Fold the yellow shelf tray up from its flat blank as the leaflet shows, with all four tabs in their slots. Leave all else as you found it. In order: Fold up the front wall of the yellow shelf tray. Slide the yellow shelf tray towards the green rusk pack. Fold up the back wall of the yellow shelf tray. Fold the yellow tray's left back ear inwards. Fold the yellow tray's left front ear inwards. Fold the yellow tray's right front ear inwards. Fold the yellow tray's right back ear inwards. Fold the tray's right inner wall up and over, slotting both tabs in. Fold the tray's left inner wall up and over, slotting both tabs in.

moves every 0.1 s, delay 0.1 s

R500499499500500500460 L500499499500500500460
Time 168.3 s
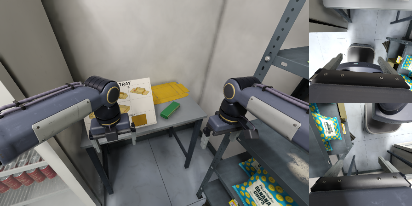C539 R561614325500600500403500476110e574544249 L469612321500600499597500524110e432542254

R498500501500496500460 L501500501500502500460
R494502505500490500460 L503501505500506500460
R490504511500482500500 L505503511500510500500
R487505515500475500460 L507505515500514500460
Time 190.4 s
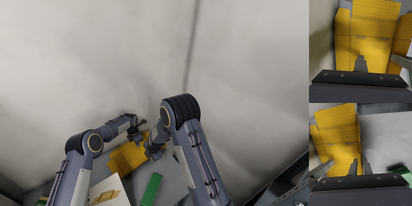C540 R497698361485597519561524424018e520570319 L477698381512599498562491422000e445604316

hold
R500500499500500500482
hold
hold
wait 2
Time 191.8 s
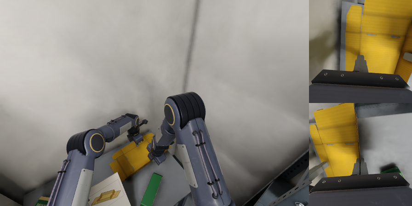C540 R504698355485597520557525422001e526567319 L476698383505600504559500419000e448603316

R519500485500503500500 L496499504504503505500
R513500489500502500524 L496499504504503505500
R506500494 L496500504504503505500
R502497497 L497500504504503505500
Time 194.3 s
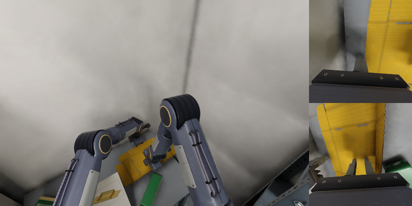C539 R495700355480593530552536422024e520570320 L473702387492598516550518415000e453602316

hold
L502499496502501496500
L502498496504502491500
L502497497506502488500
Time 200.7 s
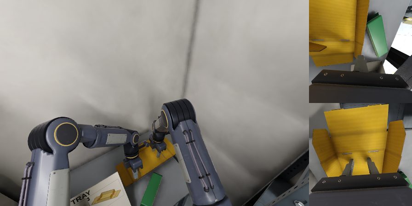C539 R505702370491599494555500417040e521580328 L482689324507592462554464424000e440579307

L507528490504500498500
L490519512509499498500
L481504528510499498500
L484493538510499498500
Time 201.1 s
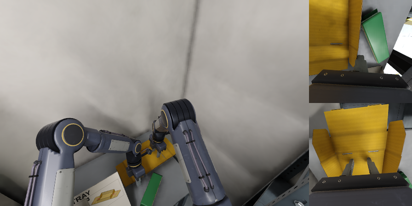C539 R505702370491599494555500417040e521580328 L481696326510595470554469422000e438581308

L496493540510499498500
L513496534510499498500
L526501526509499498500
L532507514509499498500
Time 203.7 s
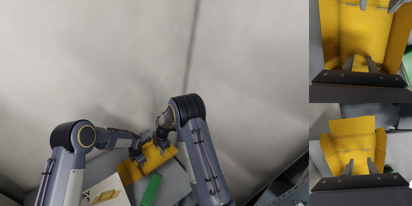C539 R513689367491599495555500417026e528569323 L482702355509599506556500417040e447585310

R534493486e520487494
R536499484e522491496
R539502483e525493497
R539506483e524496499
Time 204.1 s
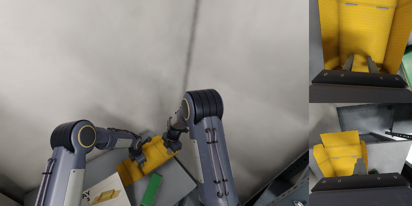C539 R526688361491599495555500417000e535565321 L482702355509599506556500417040e447585310

R525517488e515506507
R508526496e504517515
R493517511499499500500e493517514
R483502523e486512509 L500512498
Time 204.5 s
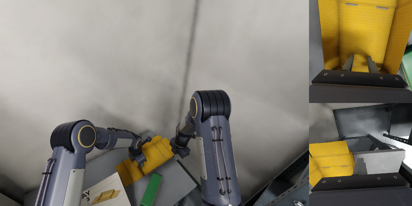C539 R534696359491599494556500417000e540569324 L482702355509599506556500417040e446585310

R472493524500500501500e481507504
R466493515
R464496500
R466501486
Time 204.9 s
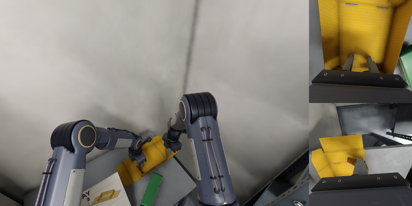C539 R521694365491599494556500417000e532571325 L482702355509599506556500417040e447585310

R474507475
R484510475
R495500499
R501488527
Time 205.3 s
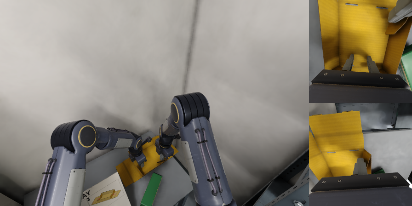C539 R513696359490599494556500417000e528571324 L482702355509599506556500417040e447585310

R504482544
R504484546e501513510
R502486547e499518512
R498488546e498522514
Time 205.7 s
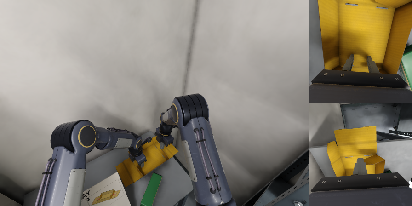C539 R515690375490599494556500417000e529574326 L482702355509599506556500417040e447585310

R491492544e495527516
R484497542e491532516
R477502540
R474507538
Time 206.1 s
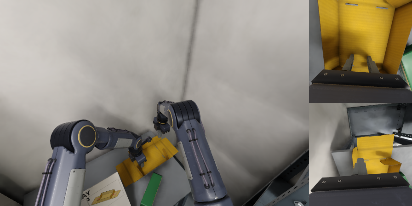C539 R509688396491599493556500417000e526589334 L482702355509599506556500417040e447585310

R481518525500500501500
R493527509
R508518490
R516502476
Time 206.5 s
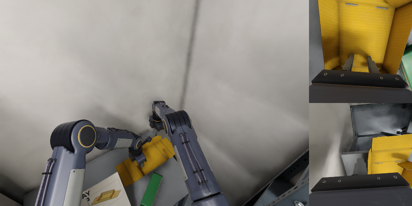C540 R506696400490599492556499417000e525599337 L482702355509599506556500417040e447584310

R512492467
R502493462
R486496466e488475485
R475501473
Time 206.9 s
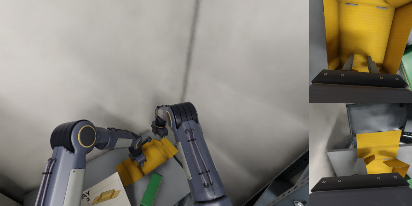C539 R508694388489599493556500417000e526587333 L482702355509599506556500417040e447585310

R469507485
R472510493
R499501493501500498500
R530490490503500496500
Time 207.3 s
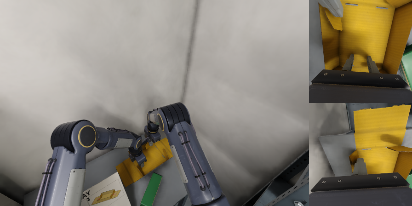C539 R498697381491599494556500417000e519585330 L483702355509599506556500417040e447585310

R547486494504499495500
R548493501504499494500
R548500510504498494500e511497501
R549503516504496494500
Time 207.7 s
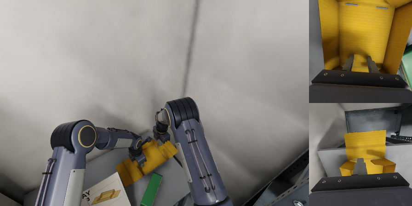C539 R517693382499600500557500418000e525578328 L482702355509599506556500417040e447585310

R548507521504496493500
R543511523504498494500
R529516518503499496500
R516517510
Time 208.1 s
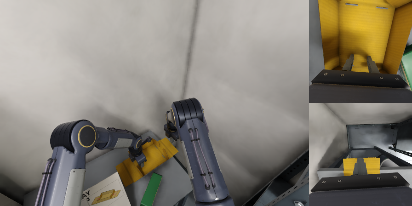C539 R535698390507600504560500420000e530583332 L482702355509599506556500417040e446585310

R506511504
R502504501
hold
hold
R501509495500502500500
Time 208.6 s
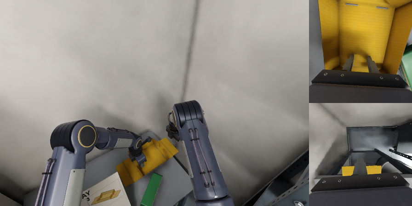C539 R536701391507600505560500420000e531586334 L482702355509599506556500417040e447585310

R502518492500503499500
R501516492
R498506496
R496496497
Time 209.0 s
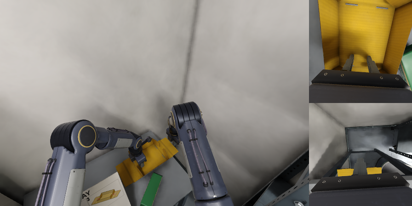C539 R537706389508600505558499419000e530588335 L482702355509599506556500417040e447585310

R495491496
R496490496
R496491497500500501500
R496489497499500502500e500493497
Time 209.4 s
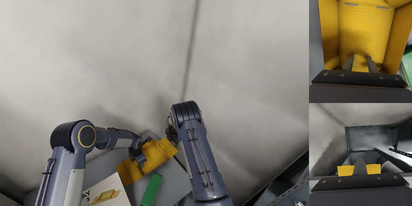C539 R535703388508600505558499419000e529586333 L482702355509599506556500417040e447585310

R494487496497500504540
R491485493495503507540
R489486492493505511540
R488487493492505512540
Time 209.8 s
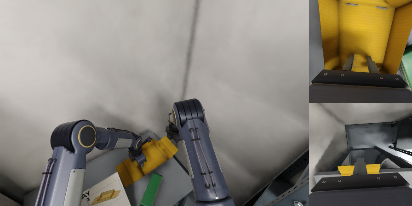C539 R533698387501600501556500417000e533582332 L482702355508599506556500417040e447585310

R486491494492505512540
R486501491493503510540
R486511488493501509536
R489517490495500506500
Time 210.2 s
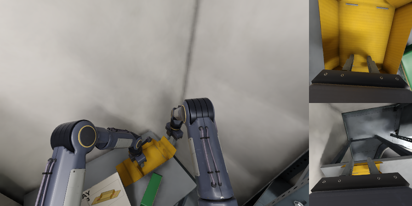C539 R528695384486599492551500414056e539583334 L482702355509599506556500417040e447585310

R493516495497500503500
R496508497493502498500
R495505496489502493500
R493501495487501491500
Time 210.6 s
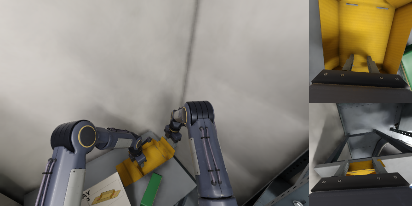C539 R526699383485597482551492414070e537590337 L482702355509599506556500417040e446585310

R490496494487500490500
R491487495487501488500
R489480494487503487500
R487479492488505486500
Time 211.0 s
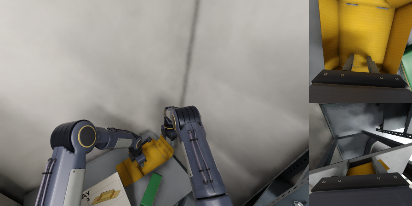C539 R523696381500593464547468418070e528597338 L482702355509599506556500417040e447585310

R486481490488506486500
R486487489489508485500
R487492490492509485500
R486496491498512487500
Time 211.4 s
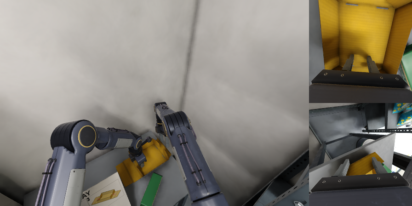C539 R518689377514585449530447421070e521606338 L482702355509599506556500417040e447585310

R486498493505514489500e482494492
R489500495511513493500
R491502497515511497500 L500510498
R493503499518509502500 L500499498
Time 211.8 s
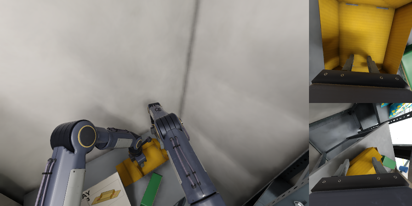C539 R513689375517587453509451413070e515598334 L483702355509599506556500417040e447585310

R494503500518507504500 L499484497500500500507
R497501500512504503500 L496465494499500501500
L492453491499500503500
L485468487497500505500
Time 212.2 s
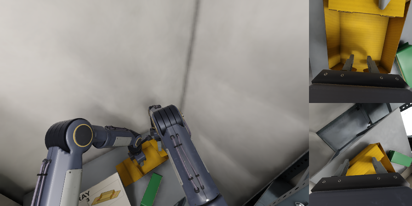C540 R511689374510595470502470405070e514587329 L481692353508600505556500417045e445576305

L481488485496500505500
L485499489
L493500495499500502500
L499500499500500501500
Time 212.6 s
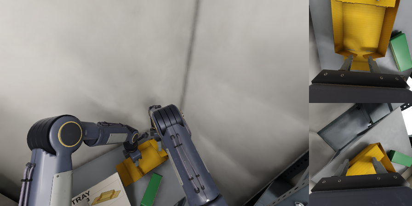C540 R511690374510595470502470405070e514588329 L475687349502600501556500417047e443572302

L501500499
L500501499
R500501499501500500500 L500508499
L500515500500500500470
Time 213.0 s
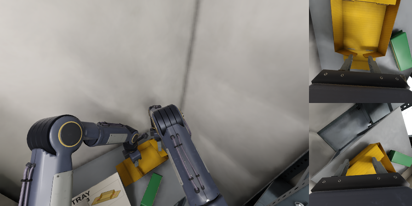C540 R511690374510595470502470405070e514588329 L475687349502600501556500417047e444573303

R500501499501500501500 L501516500
L502514500
R500502499503501501500 L502516501
R500503499506501501500 L502514501
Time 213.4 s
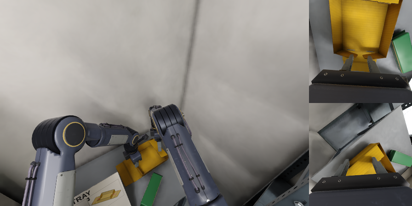C539 R511690375509595471502471404070e514587329 L476692349501600501556500417027e445576305

R500502499510502502500 L502506500
R500503498512502503500 L502503500501500500524
R500502499511501503500 L504496502501500499500
R500501499507501502500 L506490503502500498500
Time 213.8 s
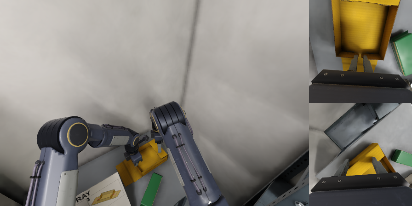C540 R511691374505599485500485401070e515580325 L476693350501600501555500417017e445576305

L512493507503500496500
R500501499 L516506510503500495500
L514521509503500496500
R500502499502500500500 L507532505502500497500
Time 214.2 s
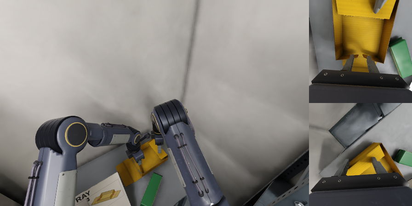C540 R511691374504599489500489401070e515579324 L482691353507600505555500417039e446578306

R499504499508502503500 L500534499
R498506499514504506500 L498538497
R500500501497499499500 L500501501500500500500
hold
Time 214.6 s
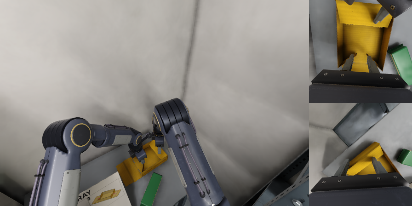C539 R510693375499600500497500400069e515577325 L483694357510599509556502417040e446579308

hold
hold
hold
R500499499 L500502497
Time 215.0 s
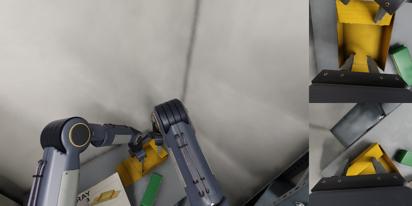C540 R511691374504600491499491400070e515578323 L483692356510599508555502417040e446578306

L500501497
L500500498
L500500498
hold
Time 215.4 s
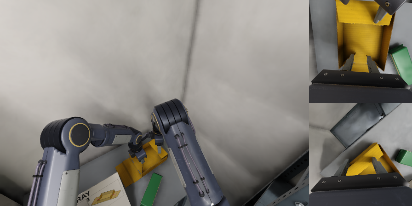C540 R511691374504600491499491400070e515578323 L483692356510599508555501417040e445578306

hold
L500489498
L500480498
L500483499
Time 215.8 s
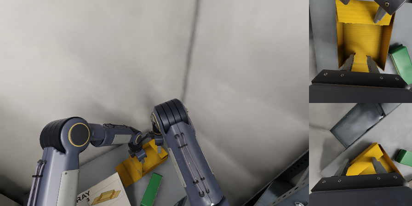C540 R511691374504600491499491400070e515578323 L483690355510599507555501417041e445576304

L500493499
hold
L500499500
hold
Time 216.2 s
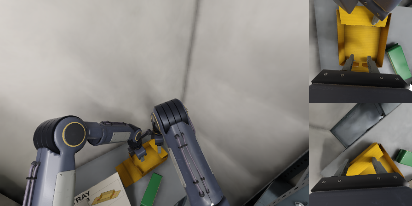C540 R511691374504600491499491400070e515578323 L483687355510599507555501417041e444575304

hold
hold
R499501499500498500500 L497514496499499501500
R499502500499497500500 L495528493498498501500
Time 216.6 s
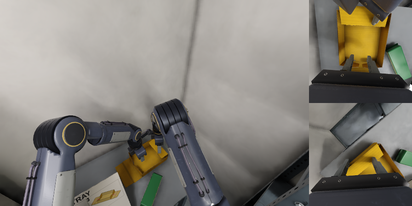C540 R511691374504600491500491400070e515578323 L483687355510599507555501417041e445576305

L496533493499498501500
R500502499501499500500 L498528497
R499503499508502503500 L500520499
R498505498514504506500 L500514499500500500500
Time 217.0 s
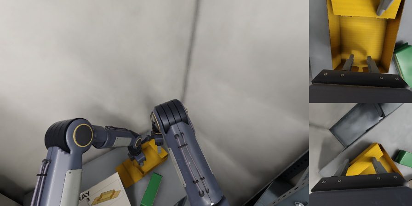C540 R510692374504599490502490401070e515578324 L482699353508599506557500418041e447581308

R499506498518503508500 L500510499
R500506498519501508500 L500510499
R501505500519499508500 L500511499
R502505501519496507500
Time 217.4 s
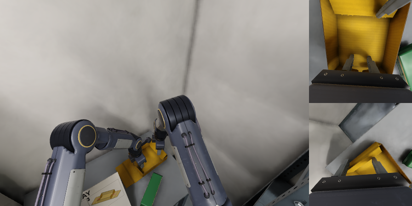C539 R509694374493598516498516401070e522571322 L482702354509599506557500418041e447584310

R504504503518492505500
R506504504516489502500
R499499499498501500500 L501500500
hold
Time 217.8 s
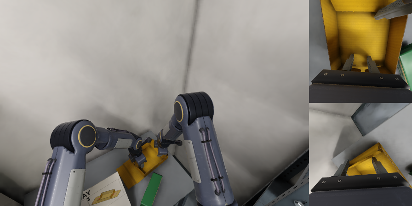C539 R510695374483592536505537407070e531570323 L482702354508600505557500418041e447584310

L500500500
hold
hold
hold
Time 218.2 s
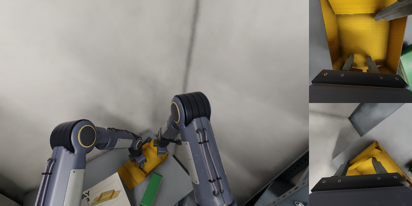C540 R509695373486595530500530405070e528569322 L482702354508599506557500418041e447584309

R500499500 L500504499
R500499500500498500500 L500508499
R501500501500496499500 L500509499
R501500503501495499500
R501500504501494500500
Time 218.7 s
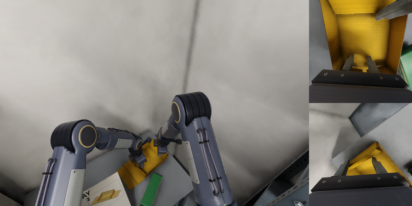C539 R510695374486595529505530405070e529570323 L482702354508599506557500418041e447584310

R501499504501493500500
hold
hold
hold
